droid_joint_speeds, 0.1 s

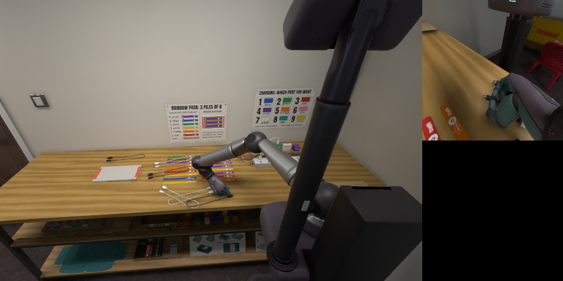R joints -29 86 43 55 -50 103 -131, 426 289 -3, 26 -43 -87, -86 -51 0, 0, tips 18 36 105, 18 57 107, 6 43 71, -10 40 63, -21 40 56. Torso joints 720. Base. Camera -380 354 823, 85 2 -52, 3 -100 0

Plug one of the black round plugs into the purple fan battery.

[0.01, -0.05, 0.01, 0.03, 0.01, 0.03, 0.00, 1.00, 0.000, 0.000, 0.000, 0.000, 0.000, 0.000, 0.000, 0.000, 0.000, 0.000, 0.000, 0.000, -0.007, 0.000, -0.011, 0.000, 0.000, 0.000, 0.00]
